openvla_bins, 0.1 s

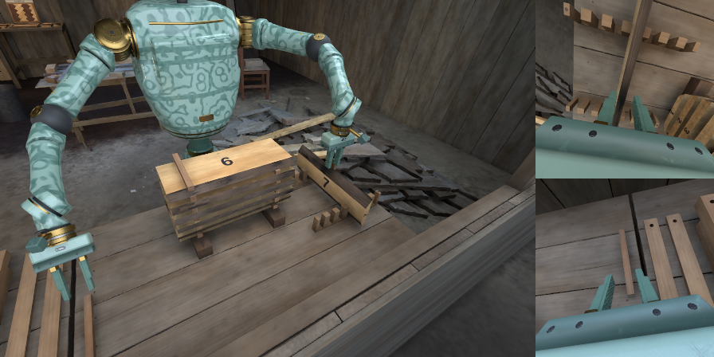R -447 263 607, 31 95 5, -84 30 -45, 38. L 230 -55 911, -4 79 61, -87 27 -41, 28. Base. Camera 671, 3 -79 -61

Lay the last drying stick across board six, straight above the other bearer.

128 128 129 128 128 129 87 128 128 128 128 128 128 65 128 128 128
